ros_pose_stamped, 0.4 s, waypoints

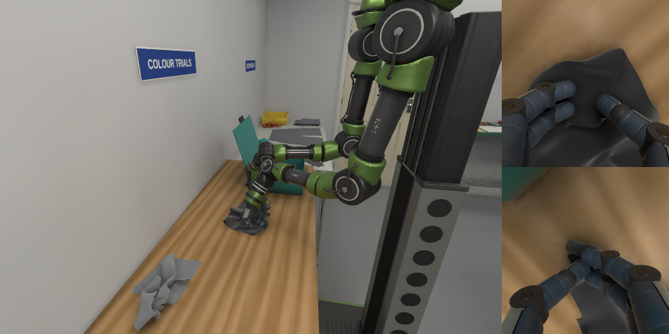R 500 -201 898, 0 0 -100, -86 51 0, 0, tips 0 -4 146, 12 5 147, -12 6 147. L 451 12 879, 0 0 -100, 77 64 0, 20, tips 0 19 145, 12 -18 147, -12 -18 146. Base. Camera 290 879 1494, 19 -90 -38, -98 -20 0
right_pose: {position: {x: 0.4999, y: -0.2011, z: 0.8976}, orientation: {x: -0.497, y: 0.868, z: -0.001, w: 0.001}}
right_gripper: {position: 0.0000}
right_thumb: {thumb_x: 0.0000, thumb_y: -0.0043, thumb_z: 0.1461}
right_index: {index_x: 0.0115, index_y: 0.0051, index_z: 0.1468}
right_middle: {middle_x: -0.0115, middle_y: 0.0056, middle_z: 0.1471}
left_pose: {position: {x: 0.4509, y: 0.0116, z: 0.8790}, orientation: {x: 0.423, y: 0.906, z: 0.001, w: 0.001}}
left_gripper: {position: 0.0199}
left_thumb: {thumb_x: 0.0000, thumb_y: 0.0191, thumb_z: 0.1455}
left_index: {index_x: 0.0115, index_y: -0.0182, index_z: 0.1467}
left_middle: {middle_x: -0.0115, middle_y: -0.0177, middle_z: 0.1464}
base: {forward: 0.0000, left: 0.0000, turn_left: 0.000}

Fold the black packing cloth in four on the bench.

right_pose: {position: {x: 0.4999, y: -0.2012, z: 0.8975}, orientation: {x: -0.497, y: 0.868, z: -0.001, w: 0.000}}
right_gripper: {position: 0.0005}
right_thumb: {thumb_x: 0.0000, thumb_y: 0.0193, thumb_z: 0.1321}
right_index: {index_x: 0.0115, index_y: -0.0125, index_z: 0.1381}
right_middle: {middle_x: -0.0115, middle_y: -0.0128, middle_z: 0.1380}
left_pose: {position: {x: 0.4493, y: 0.0163, z: 0.8770}, orientation: {x: 0.424, y: 0.906, z: 0.001, w: 0.001}}
left_gripper: {position: 0.0203}
left_thumb: {thumb_x: 0.0000, thumb_y: 0.0187, thumb_z: 0.1456}
left_index: {index_x: 0.0115, index_y: -0.0183, index_z: 0.1468}
left_middle: {middle_x: -0.0115, middle_y: -0.0184, middle_z: 0.1471}
